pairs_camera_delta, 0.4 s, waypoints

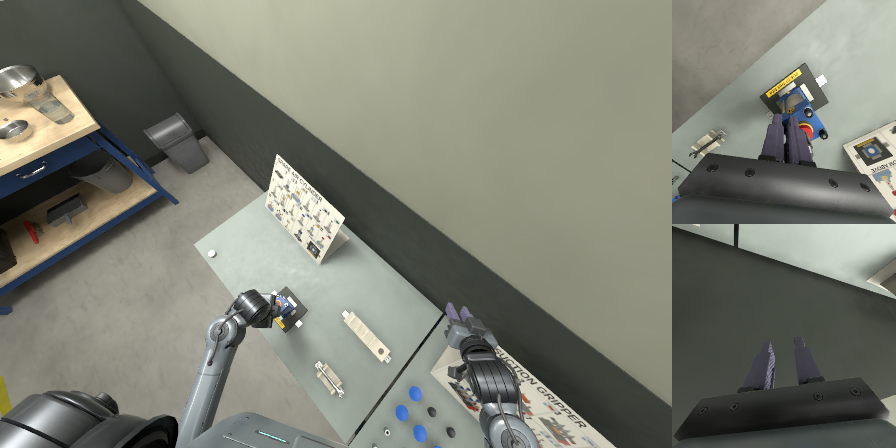R 342 246 634, 18 -30 94, -97 -23 12, 30. L -217 305 766, 0 44 90, 3 -90 44, 9. Base. Head 15 64. Camera 992, 0 -44 -90

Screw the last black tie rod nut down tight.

R: position x=+0 y=-1 z=+0 | L: position x=-1 y=+2 z=-1 rotation rx=+0.0 ry=-5.5 rz=-11.3 grip=+15 | base forward=+0 left=+0 turn_left=+0.0 | head pan=+0.1 tilt=+0.0
